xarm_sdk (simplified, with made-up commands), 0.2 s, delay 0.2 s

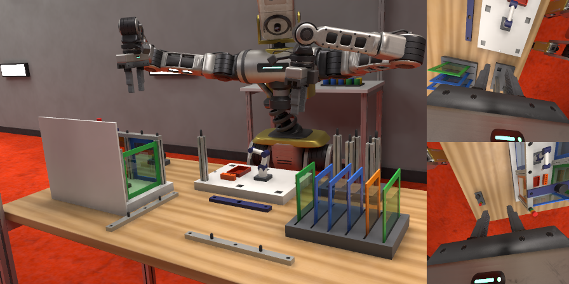R 380 -400 315, 0 0 -100, 100 -9 0, 39. L 387 183 257, 0 -12 -99, -100 8 -1, 33. Base. Camera 1548 579 477, -84 -49 -24, -49 87 -7
right.set_servo_cartesian([379.5, -400.4, 315.4, 179.9, -0.1, 85.1])
right.set_gripper_position(301)
left.set_servo_cartesian([387.1, 182.7, 257.5, -179.6, -6.6, -94.8])
left.set_gripper_position(258)
base.move(0.0, 0.0, 0.0)

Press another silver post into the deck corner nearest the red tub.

right.set_servo_cartesian([379.5, -400.5, 314.9, 179.9, 0.0, 85.1])
left.set_servo_cartesian([370.3, 293.7, 257.5, -179.9, -1.4, -94.9])
base.move(0.2, 0.1, 0.0)
